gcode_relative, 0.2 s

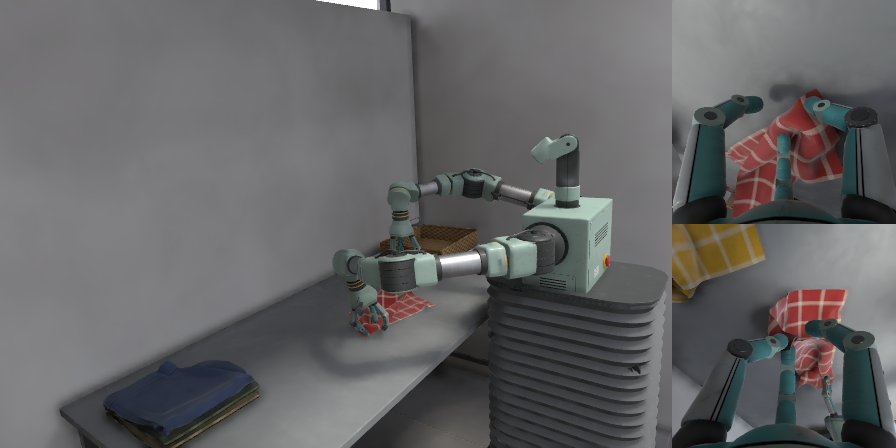R 576 30 930, 0 0 -100, -66 75 0, 18, tips 0 -4 144, 31 18 146, -7 10 145. L 501 325 806, -14 -27 -95, 45 84 -30, 55, tips 0 35 147, 31 -18 146, -31 -18 147. Base. Camera -368 1459 1492, 64 -73 -24, -76 -64 -8

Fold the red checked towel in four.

T1 G91 G1 X-8.3 Y0.1 Z-3.2 A0.0 B0.2 C-0.4 S3.2
T2 G91 G1 X-4.1 Y0.0 Z-0.7 A0.0 B0.0 C0.0 S55.4
